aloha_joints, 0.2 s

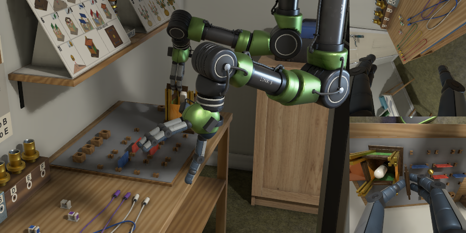R joints 9 -7 111 -36 -101 -90, 413 -331 193, 11 5 -99, 26 96 8, 4, tips 0 -12 145, 12 10 147, -12 10 147. L joints 29 -7 121 1 -109 -5, 461 419 272, 65 29 -71, -65 -29 -71, 126, tips 0 75 145, 12 -74 147, -12 -74 147. Torso joints 749. Base. Camera 480 1457 790, -3 -93 -37, -100 3 0
[0.503, -0.118, 2.113, 0.010, -1.909, -0.081, 1.00, 0.000, 0.075, 0.145, 0.012, -0.074, 0.147, -0.012, -0.074, 0.147, 0.165, -0.129, 1.943, -0.637, -1.757, -1.574, 0.03, 0.000, -0.012, 0.145, 0.012, 0.010, 0.147, -0.012, 0.010, 0.147, 0.749, 0.000, 0.000, 0.000]

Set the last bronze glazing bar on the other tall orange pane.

[0.503, -0.118, 2.113, 0.010, -1.909, -0.081, 1.00, 0.000, 0.075, 0.145, 0.012, -0.074, 0.147, -0.012, -0.074, 0.147, 0.247, -0.109, 1.926, -0.653, -1.792, -1.522, 0.00, 0.000, -0.004, 0.142, 0.012, 0.002, 0.145, -0.012, 0.003, 0.144, 0.749, 0.000, 0.000, 0.000]
